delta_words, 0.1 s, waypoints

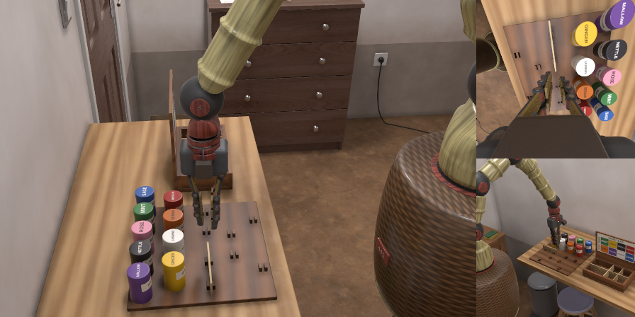R -63 694 853, 0 100 1, -100 1 -2, 16. Base. Camera 809, 0 54 84, 100 0 0

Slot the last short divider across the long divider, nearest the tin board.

R down 15 near 37 ccw 5 B500499500
